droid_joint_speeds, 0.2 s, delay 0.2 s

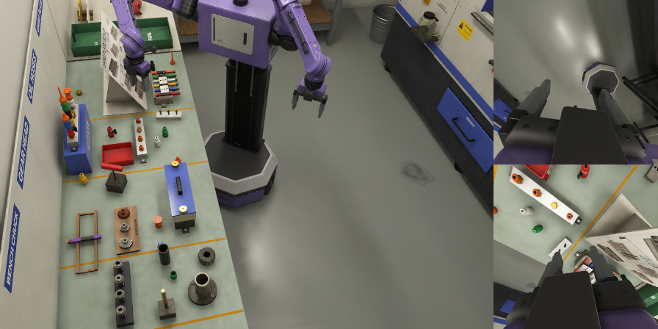R joints 135 49 47 105 -37 -93 78, 494 -247 195, 0 0 -100, -14 -99 0, 54. L joints 161 -14 -42 116 46 -72 -32, 382 430 245, 0 0 -100, 0 -100 0, 94. Torso joints 774. Base. Camera 1619 626 1351, -61 -21 -76, -39 92 6

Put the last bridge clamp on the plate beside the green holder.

[0.00, -0.02, 0.00, -0.01, 0.01, 0.00, 0.00, 0.42, 0.01, 0.00, -0.01, 0.01, 0.00, 0.00, -0.01, 0.00, 0.000, 0.229, -0.004, -0.21]
